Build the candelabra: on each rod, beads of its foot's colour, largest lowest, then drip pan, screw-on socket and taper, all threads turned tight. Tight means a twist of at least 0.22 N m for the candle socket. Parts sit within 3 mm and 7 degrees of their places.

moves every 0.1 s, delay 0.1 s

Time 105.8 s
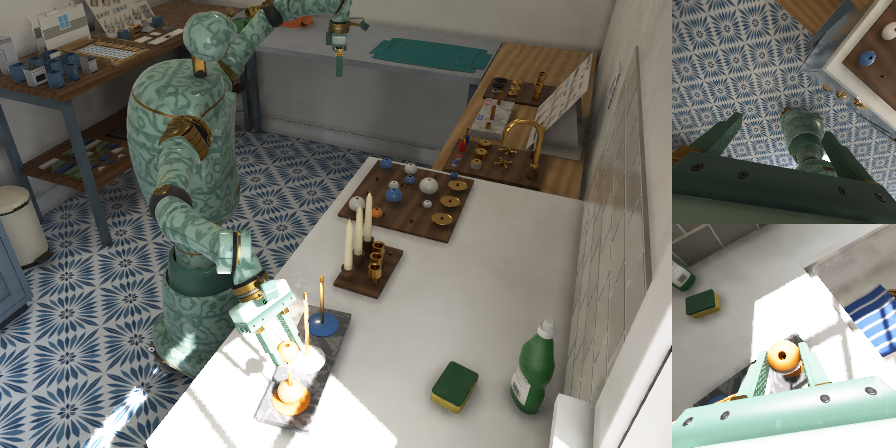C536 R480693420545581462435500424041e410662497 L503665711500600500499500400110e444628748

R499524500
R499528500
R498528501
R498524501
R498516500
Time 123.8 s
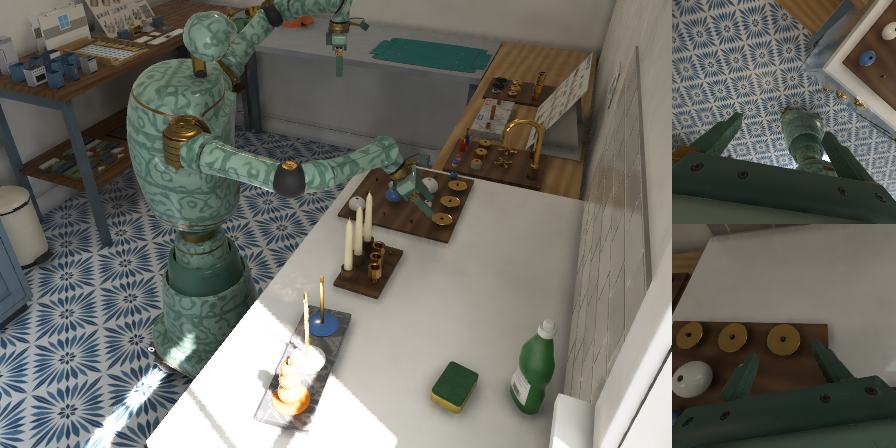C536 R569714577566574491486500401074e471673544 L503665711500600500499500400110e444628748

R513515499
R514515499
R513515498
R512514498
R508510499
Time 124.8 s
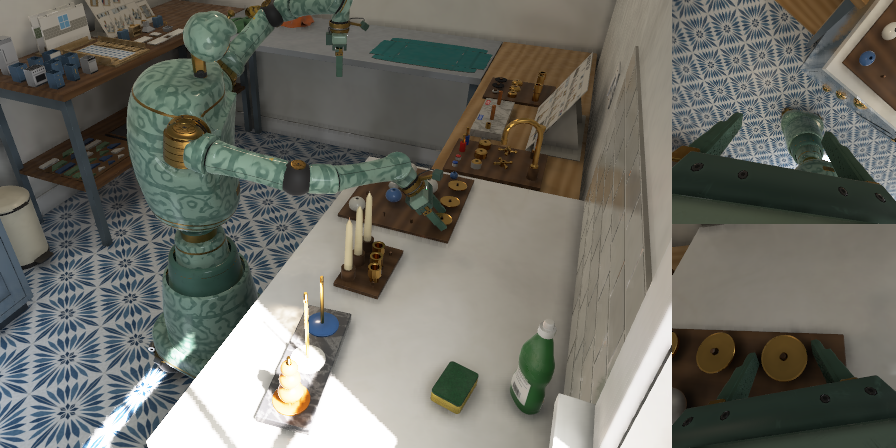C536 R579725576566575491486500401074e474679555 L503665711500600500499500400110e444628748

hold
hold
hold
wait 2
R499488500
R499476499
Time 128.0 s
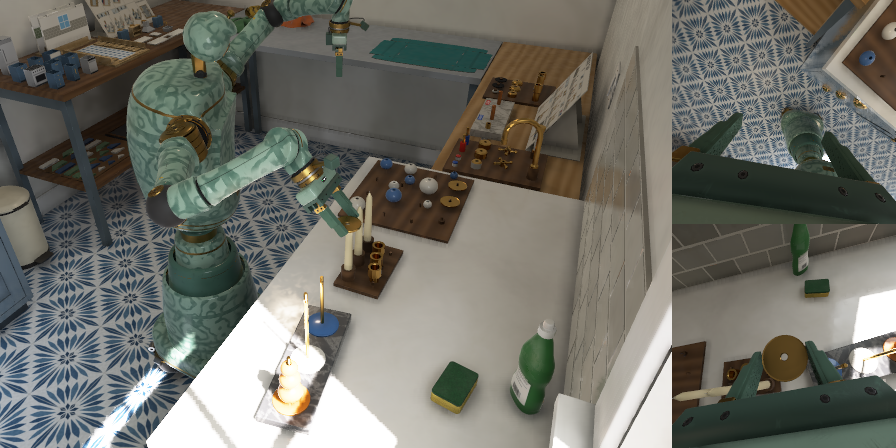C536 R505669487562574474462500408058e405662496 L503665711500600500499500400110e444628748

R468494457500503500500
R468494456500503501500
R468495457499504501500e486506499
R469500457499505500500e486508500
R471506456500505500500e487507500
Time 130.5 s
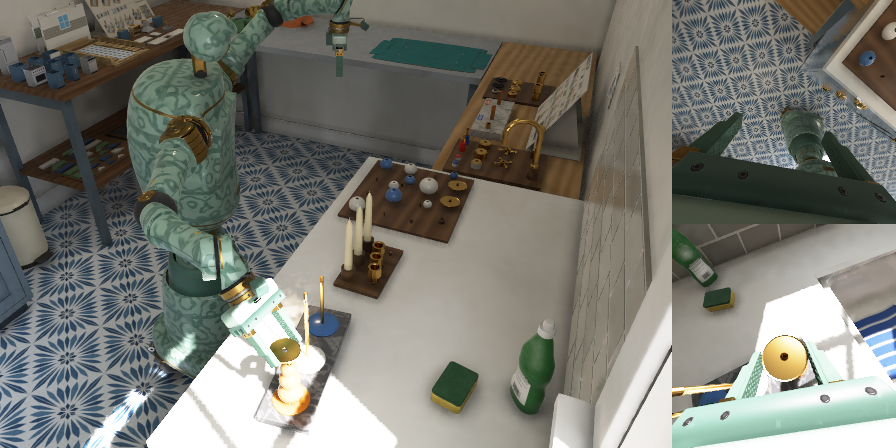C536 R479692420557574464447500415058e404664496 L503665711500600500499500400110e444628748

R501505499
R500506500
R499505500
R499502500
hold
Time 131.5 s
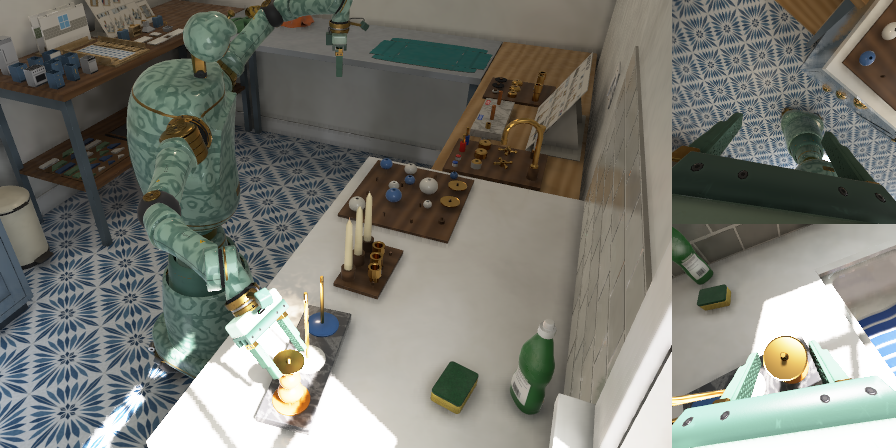C536 R480697420557574465447500415073e404665496 L503665711500600500499500400110e444628748

hold
hold
hold
R492494504
R483488510
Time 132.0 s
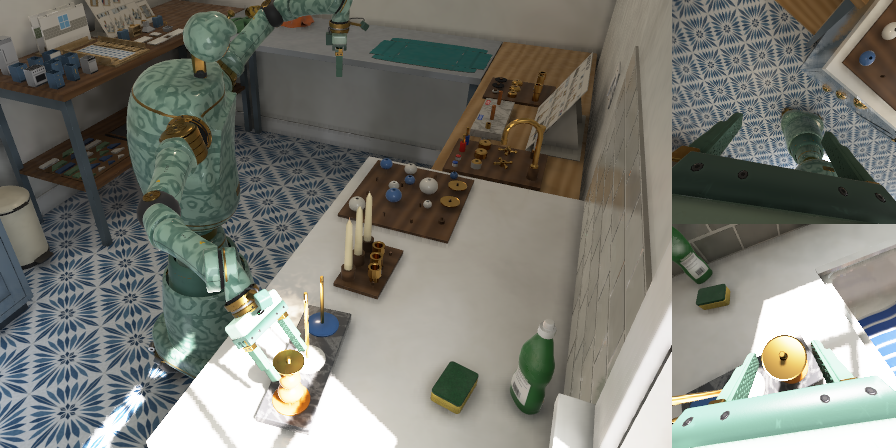C536 R479697420556575465447500415073e402665496 L503665711500600500499500400110e444628748

R475483518e465513501 Le500500500
R474481527
R487489539500497499500
R501498549500494500500
R509504554500493500500e478509506
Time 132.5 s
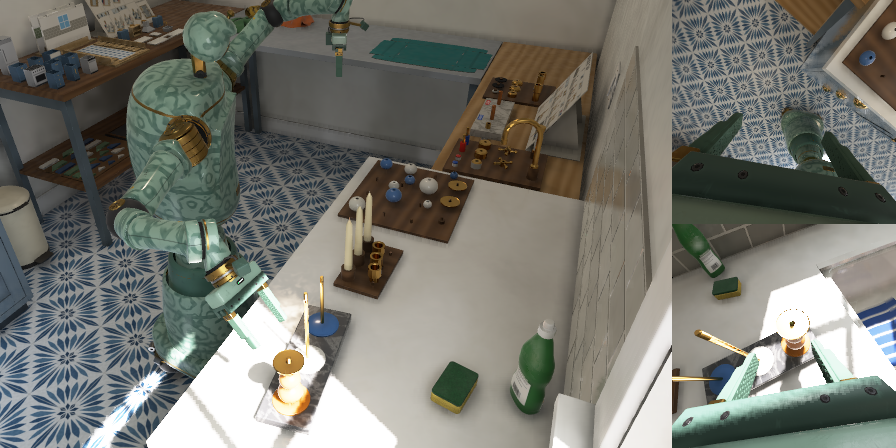C536 R470691438558574466450499413073e383672498 L503665711500600500499500400110e444628748

R511506554500493499500e482511506
R512507553501493499500e486508505
R512507554501493500500e489505504
R512507554501493500500e493505503
R513506554501493499500e496504502
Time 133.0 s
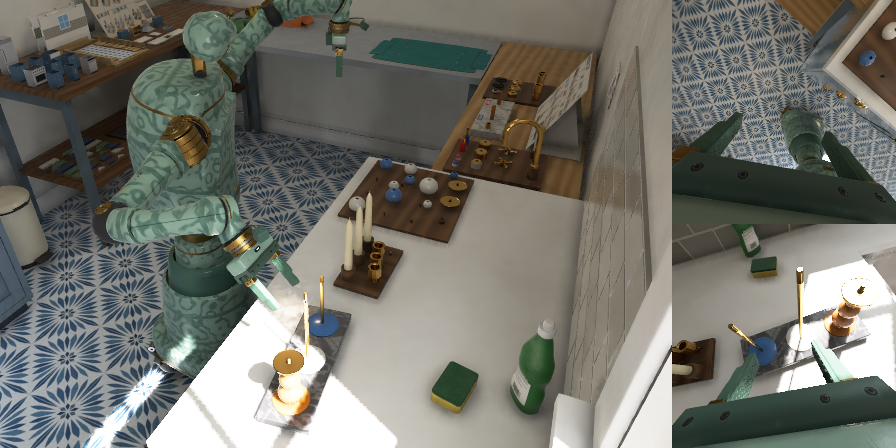C536 R476694467563573472460499408073e375676500 L503665711500600500499500400110e444628748

R512506554501494499500e498502501
R512506554500494500500e501499499
R512507554500493500500e505500499
R513507554501493499500
R512506553501493499500
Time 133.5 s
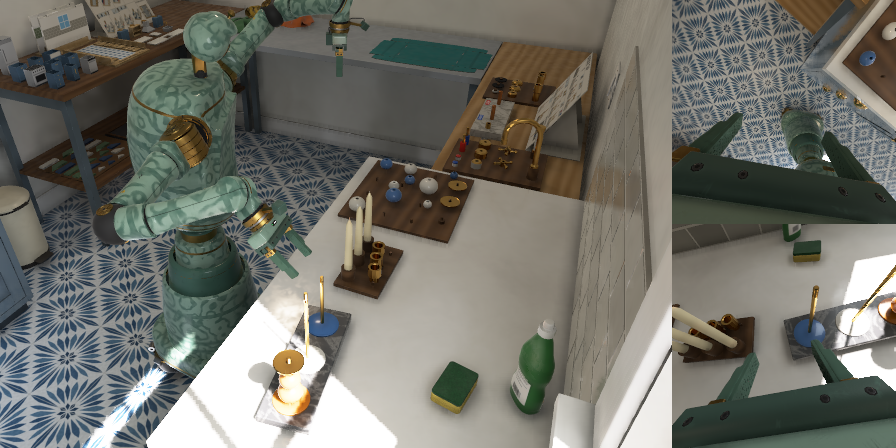C536 R483697496566572479471499404073e376676500 L503664711500600500499500400110e444627748

R512507553501493500500
R515506553500494500500e524493493
R517506552500494499500e530492493
R519506550501494499500e534489493
R522505549501493500500
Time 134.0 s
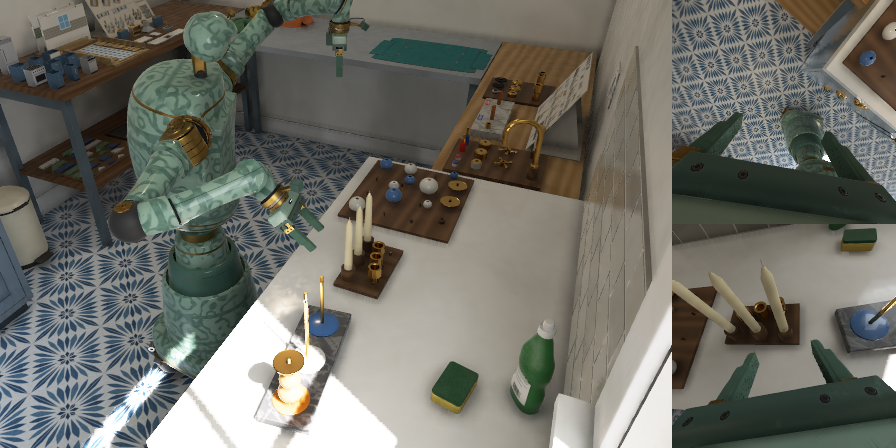C536 R492701524569571487482500402073e390671496 L503665711500600500499500400110e444628748

R526505547500493500500
R529506545500494499500
R532506543500494499500
R533505541500493499500
R534505541501494499500e553484515
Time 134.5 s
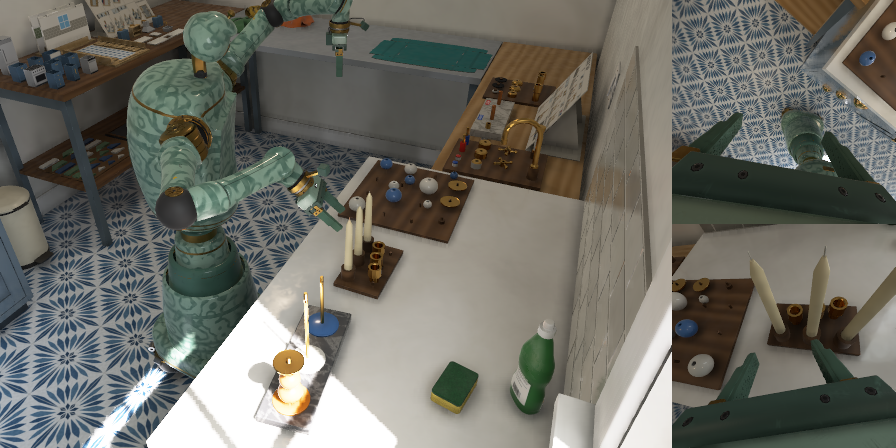C536 R508704549570571495494499400073e420662498 L503665711500600500499500400110e444628748

R534505540501494499500e550488519
R535504540500494499500e547493521
R535505540500494499500e545496524
R535504540500494499500e542496527
R534505540500494499500e538498528
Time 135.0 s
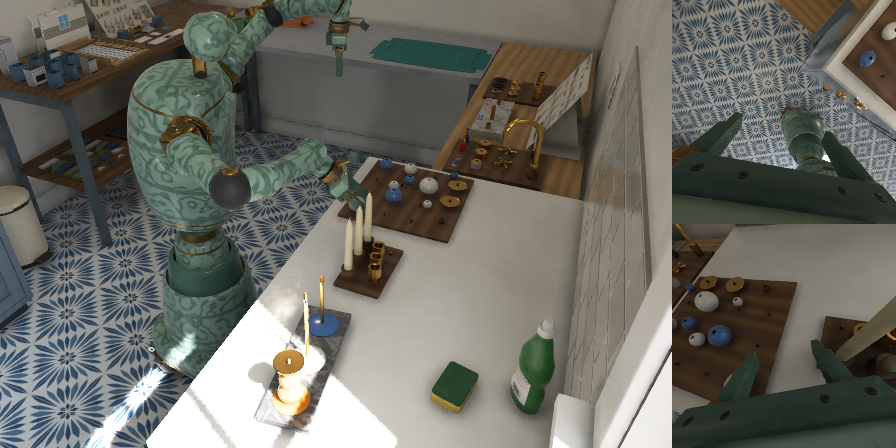C536 R527708572571570503505500400073e446658511 L503665711500600500499500400110e444628748

R535504540500494499500
R535504540500494499500
R535504539501494499500
R535504539501494499500
R535504539500494498500
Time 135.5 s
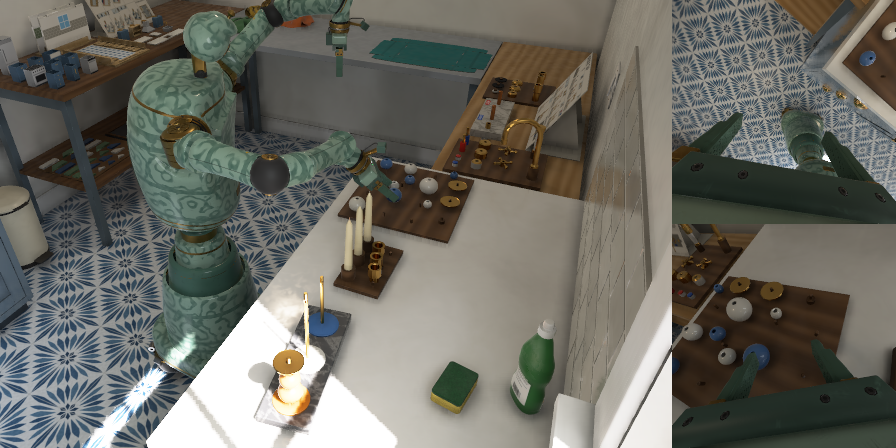C536 R546711594571570512516500401073e464660530 L503665711500600500499500400110e444628748

R535504539500494498500e523507539
R533503536500495499500e520505540
R529503531500495499500
R521501522
R514501514500498499500
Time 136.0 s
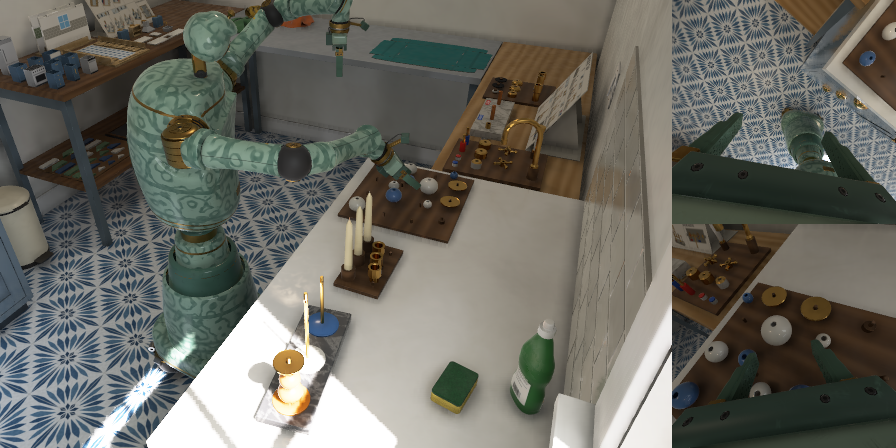C536 R562713613570569518525500403073e474664551 L503665711500600500499500400110e444628748

R508499506
hold
hold
hold
hold
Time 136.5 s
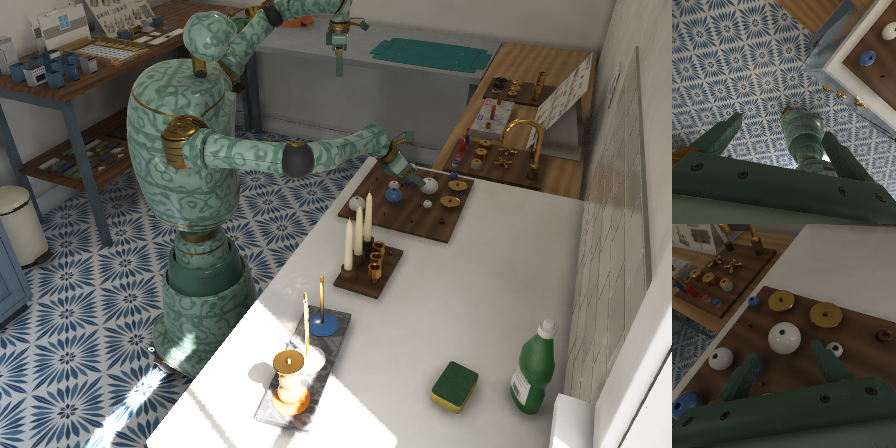C536 R564713615571568518526500403073e475664553 L503665711500600500499500400110e444628748

hold
hold
hold
R500499499
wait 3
R505505501
R511511503
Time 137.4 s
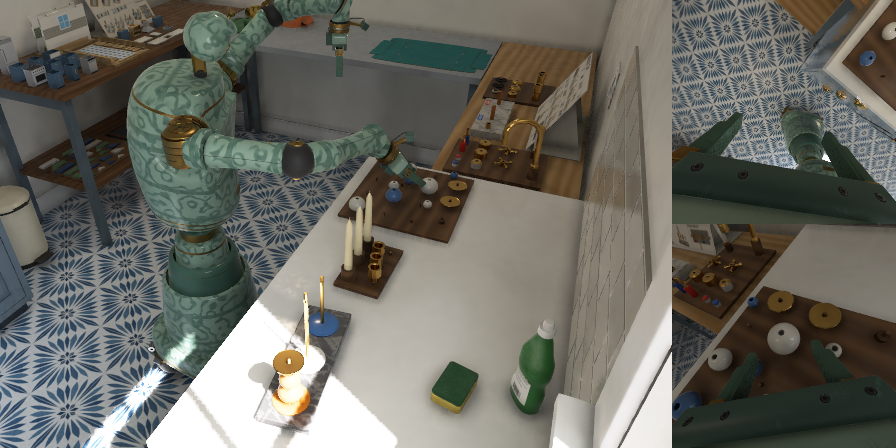C536 R565714615571568518526500403073e475665554 L503665711500600500499500400110e444628748

R514514504
R515514504
R514514504
R513513503
R510509502
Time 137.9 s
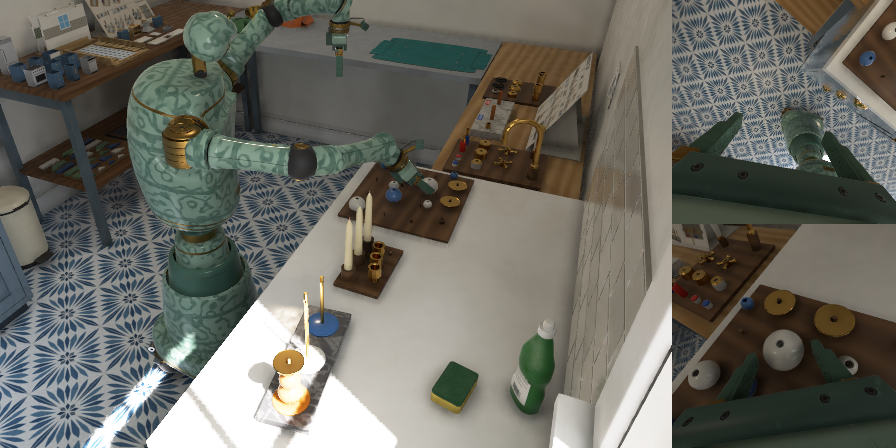C536 R573722617570569519526500403073e477672564 L503665711500600500499500400110e444628748

R506505502
hold
hold
R499499500500500499481
R500500500
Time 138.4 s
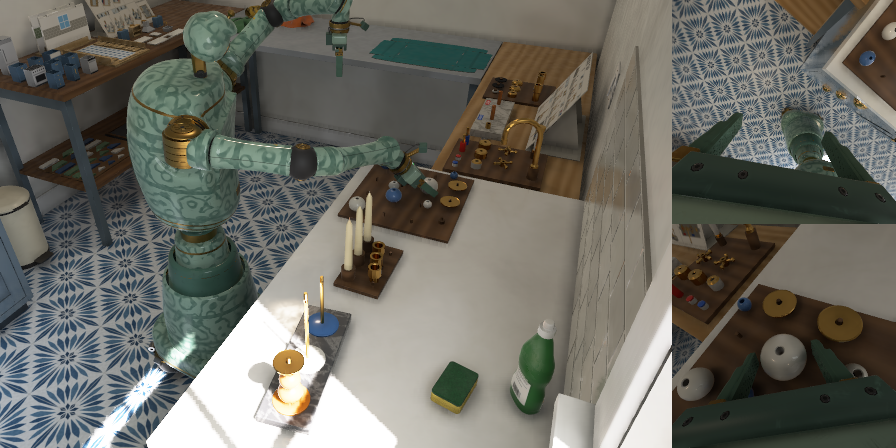C536 R575724618571568519526500403057e477673566 L503665711500600500499500400110e444628748

hold
hold
R500500500500500501497
hold
R500500500500500500500
hold
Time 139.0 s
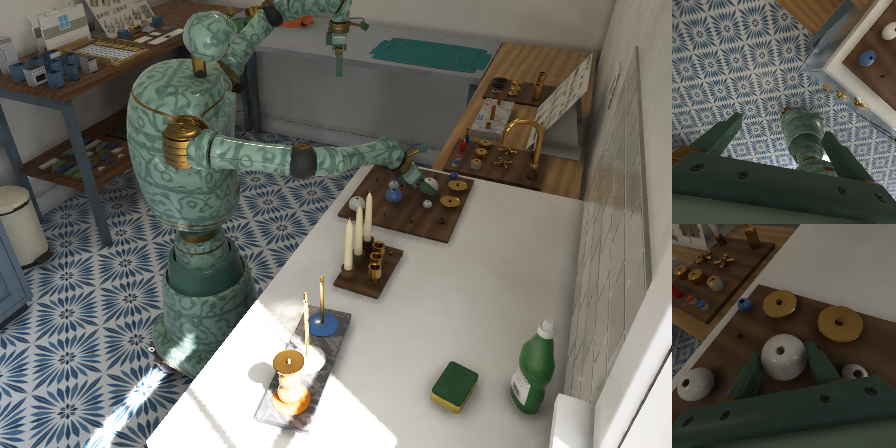C536 R575724618570569519526500403057e477673566 L503665711500600500499500400110e444628748

hold
R500490500
R499478498
R495466492
R489461484500501500500
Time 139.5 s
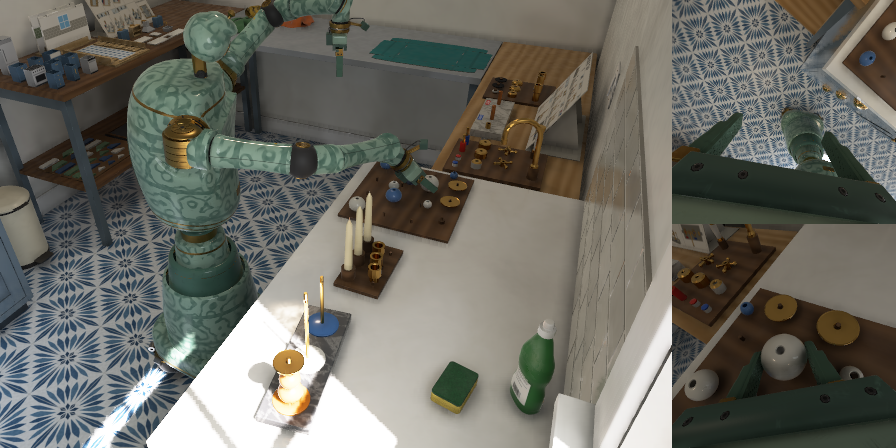C536 R575718617570568519526500403057e477669563 L503665711500600500499500400110e444628748

R482464472500503500500
R477471464500504500500
R475476460501504500500
R474476459501504500500
R474476458500504500500e477481459
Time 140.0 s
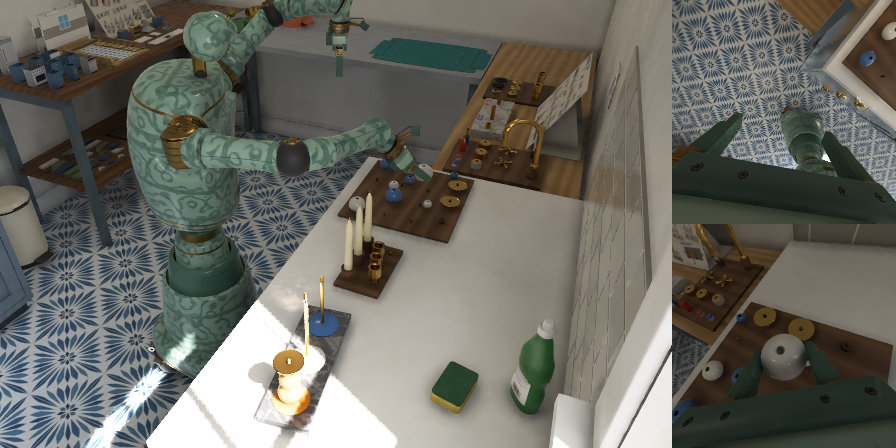C536 R564701600572568515520500402057e470658540 L503665711500600500499500400110e444628748

R474476458500504501500
R474477458500504501500
R474476459500504500500
R474476459500504500500
R474476458500504500500
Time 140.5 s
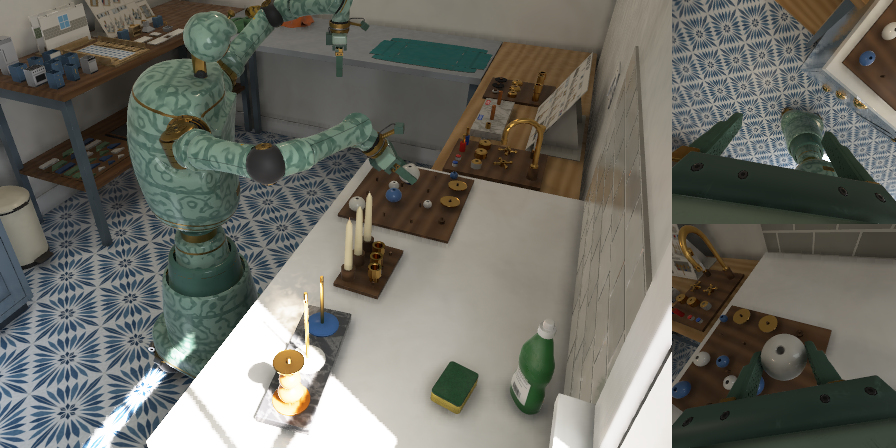C536 R550689577573568509512500401057e455651521 L503665711500600500499500400110e444628748

R475476459500504501500
R475476459500504501500
R474476459500504500500e466494478
R474476458500504500500
R474477457499505500500
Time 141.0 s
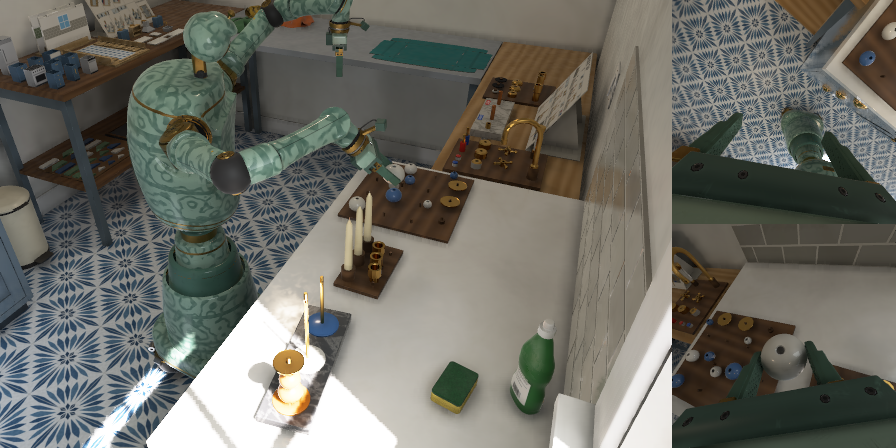C536 R536676554573568504505500400057e437648507 L503665711500600500499500400110e444628748

R474480457499505500500
R473483457500504500500
R472486456500504500500
R471489454500505500500
R472492454500505500500
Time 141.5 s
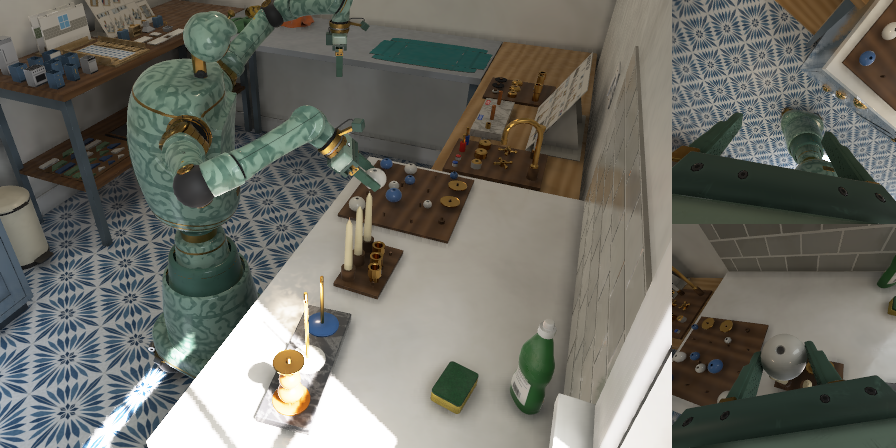C536 R522667531573568498497500400057e419654499 L503665711500600500499500400110e444628748

R472496454500504500500
R471499453500504501500
R471501453499505500500
R472502454499505500500
R472502454500504500500
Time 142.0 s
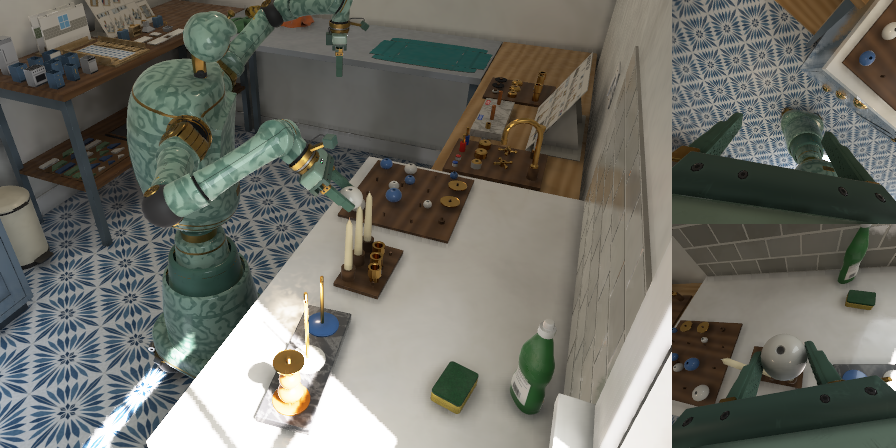C536 R507666505573568492489500401057e402664496 L503665711500600500499500400110e444628748

R471502454500504501500
R471502454500505500500e481517502
R471502455500505500500e484517502
R472502455499504500500e486513502
R472502455499504500500e488509502
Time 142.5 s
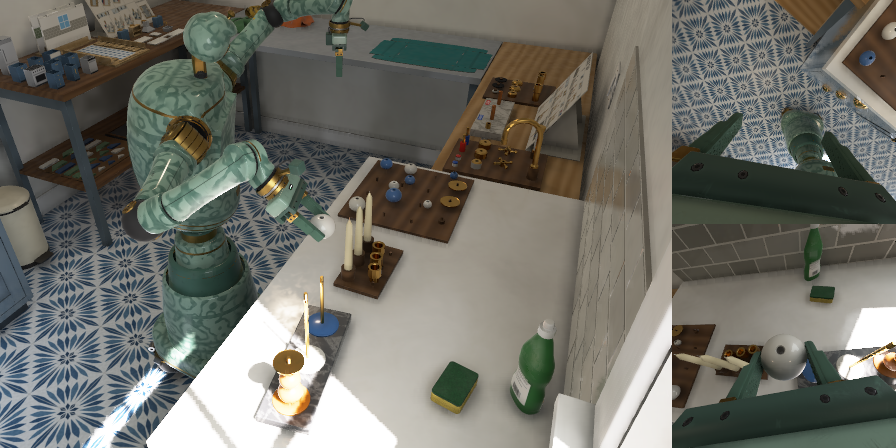C536 R491668480572568487482501402057e392673496 L503665711500600500499500400110e444628748

R471502454500505500500e490508502
R471502455500505500500
R474502458500504500500
R477501463500503500500
R483500473499503500500
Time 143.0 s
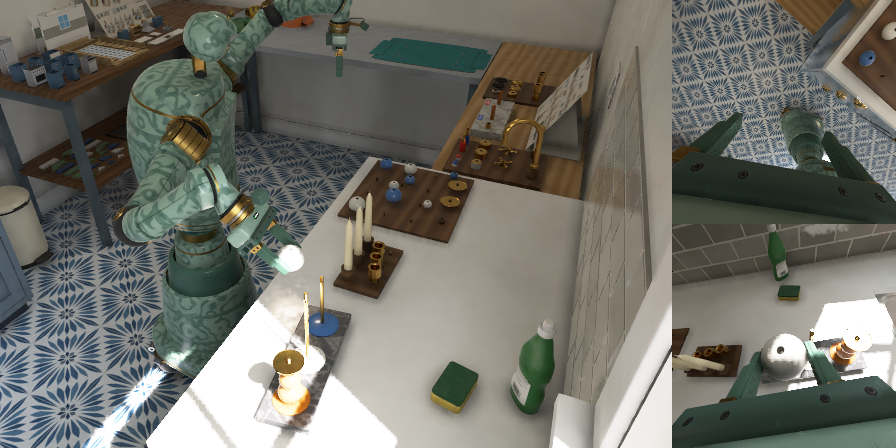C536 R477669456571568482475501403057e388675497 L503665711500600500499500400110e444628748

R489500483
R494499492
R498498498500501500500
R500499500
hold
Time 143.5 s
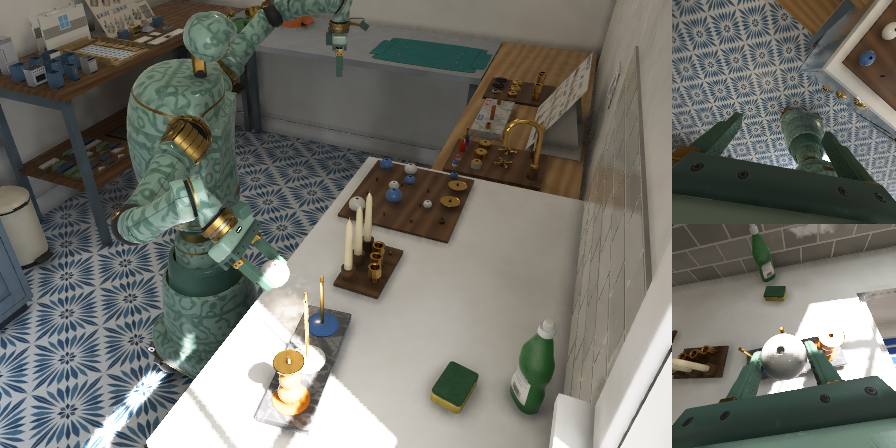C536 R472670449570568480472500404057e387675497 L503665711500600500499500400110e444628748

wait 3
R500498501
hold
R499499501
hold
hold
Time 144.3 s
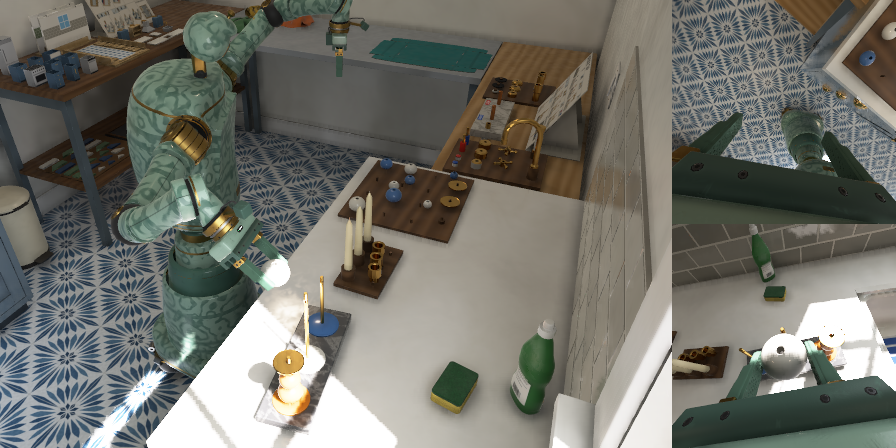C536 R473670450570568480472500404057e387675497 L503665711500600500499500400110e444628748

R509500498
R519500495
R527501492
R529502491
R521502494
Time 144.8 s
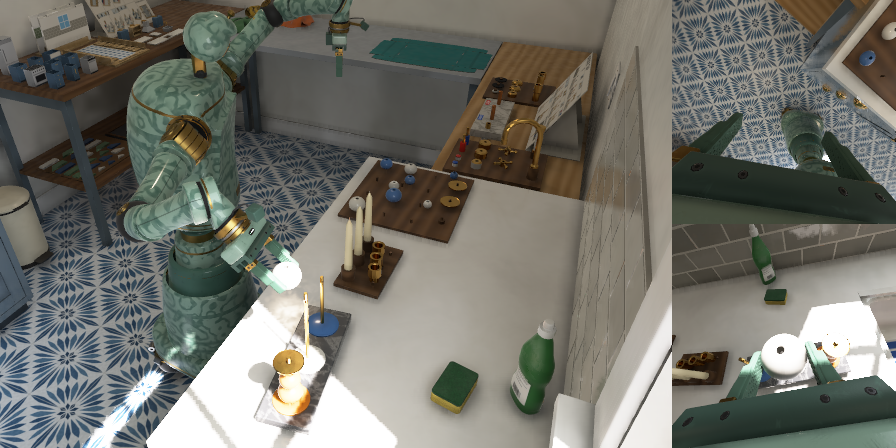C536 R482670447570568480472500404057e395669496 L503665711500600500499500400110e444628748

R512501496
R506503498
R502505500
R500505501
R499505500
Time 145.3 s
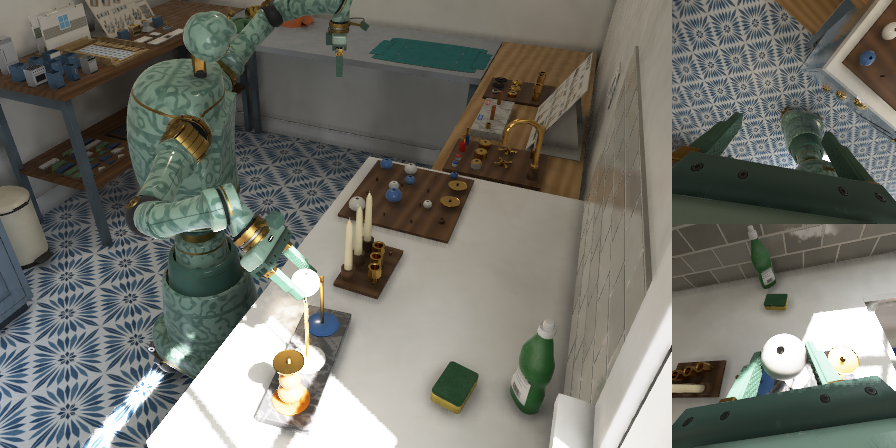C536 R487673446570568480472500404057e396668496 L503665711500600500499500400110e444628748

R499503500
hold
hold
R499508500
R499519500e495510502
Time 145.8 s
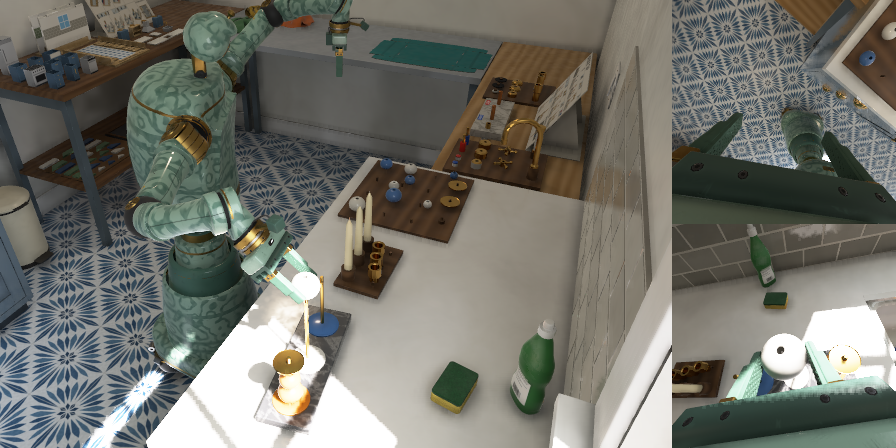C536 R487674446570568480472500404057e396669496 L503665711500600500499500400110e444628748

R499530501
R500538501
R499545501
R499547501
R499547501e492514503
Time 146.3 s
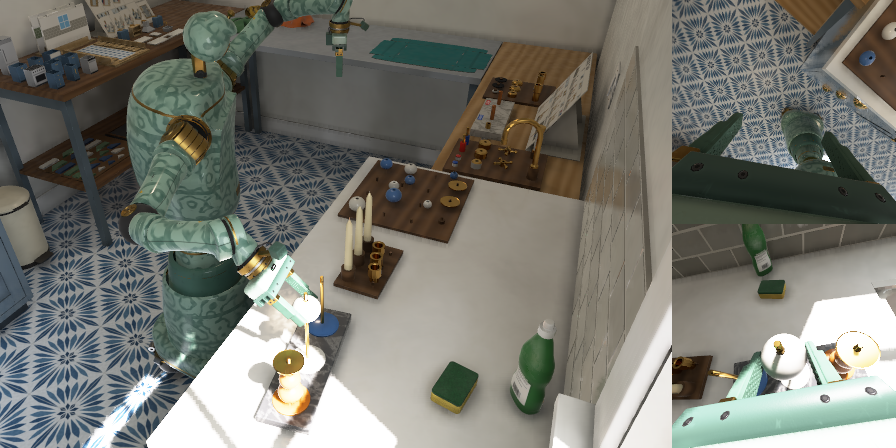C536 R487694445570568479472500404057e390675497 L503665711500600500499500400110e444628748

R498546501500499500500e494514503
R499540501e497510502
R499532502e499507501
R499521501
R499513501501500500514
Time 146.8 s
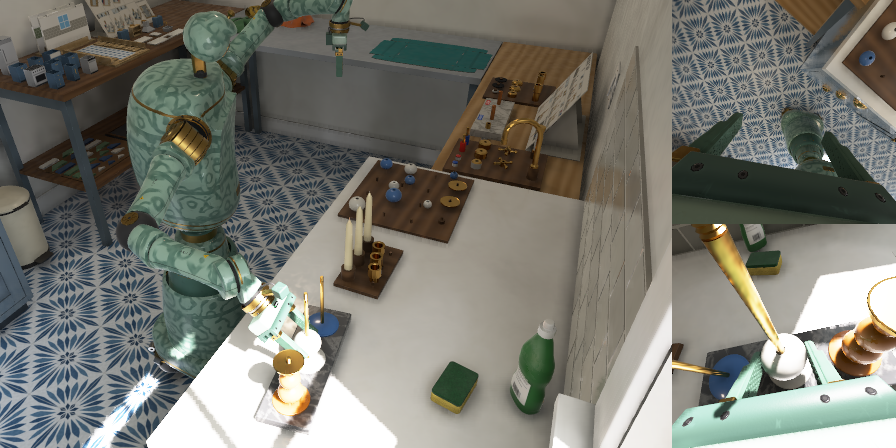C536 R487716445570568479472500404057e388681498 L503665711500600500499500400110e444628748

hold
R499501501
hold
R499500500
hold
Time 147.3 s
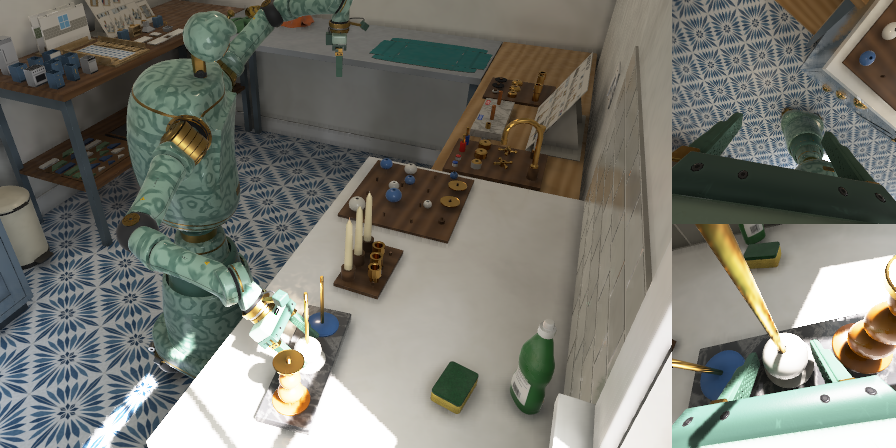C536 R487719446571568480473500404071e388681498 L503665711500600500499500400110e444628748

hold
hold
R491494503
R481488507
R472483514
R471481522500499501493e469511511
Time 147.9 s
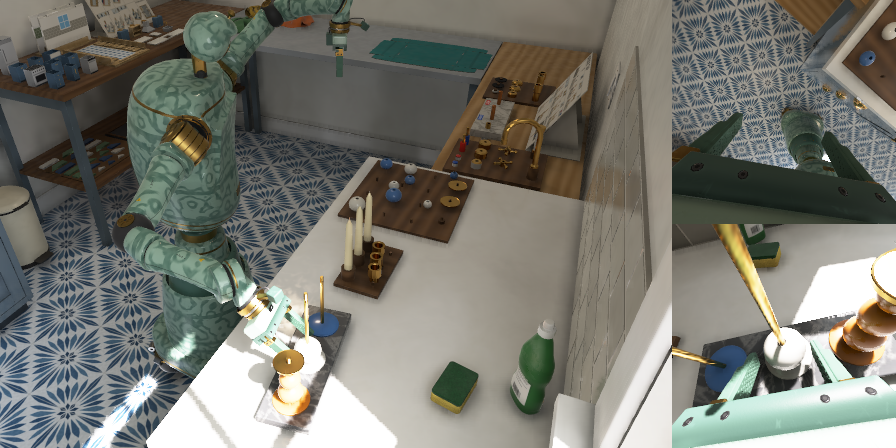C536 R482715448571568480472500404071e380683500 L503665711500600500499500400110e444628748

R485486536500497502500e477508509
R502494548501496503500e487502505
R511499553501495503500e493498502
R513500554501495503500e498497500
R514500554502495503500e503496498
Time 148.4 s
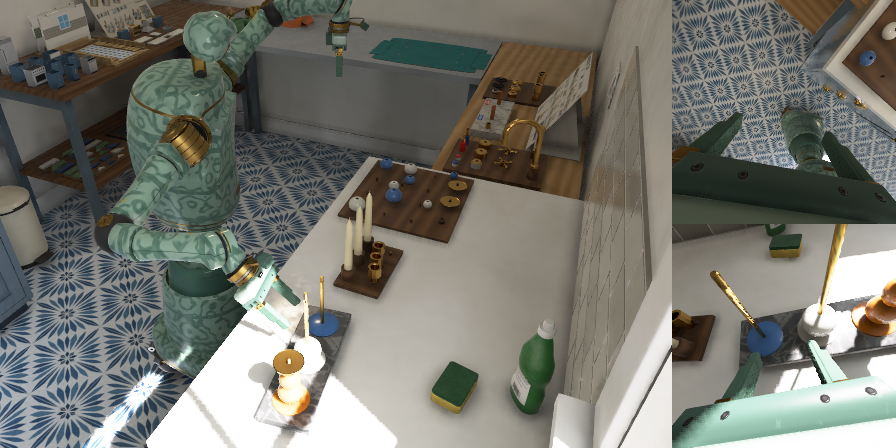C536 R479711470569571484478499402064e373685503 L503665711500600500499500400110e444628748

R514500554502494503500e507494496
R514500554501494503500e511494495
R514500553501495504500e514492493
R514500553501495503500e519491493
R514500553501495503500e522489492
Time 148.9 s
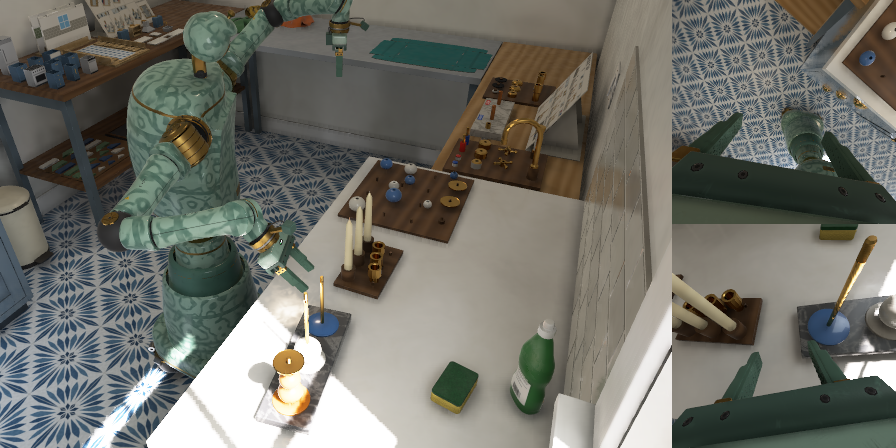C536 R486711499565576491487500401064e379681500 L503665711500600500499500400110e444628748

R513499553501495503500e526484491
R513501553501495503500e531484492
R514500553500495503500e537481493
R513499552500495503500
R513500552501495503500
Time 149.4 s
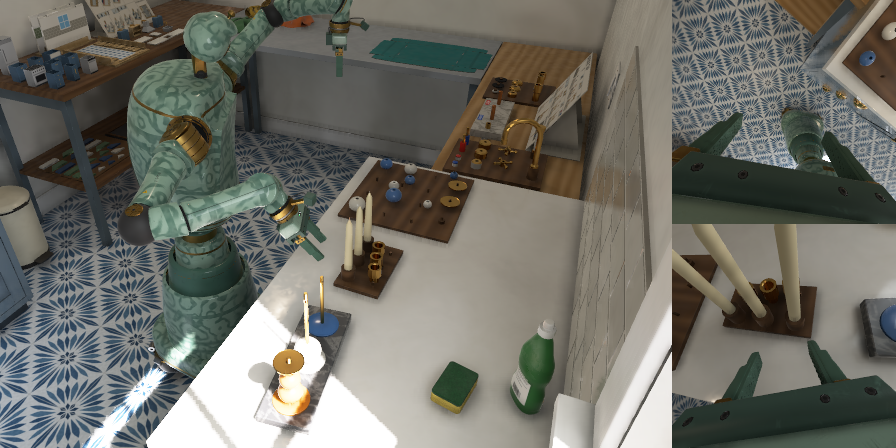C536 R493711528561579497495499400064e398670496 L503665711500600500499500400110e444628748

R513500552501495503500
R512500552501495503500
R513500552500495503500e553472512
R513499552500495503500e555472520
R513499552500495503500e553474524
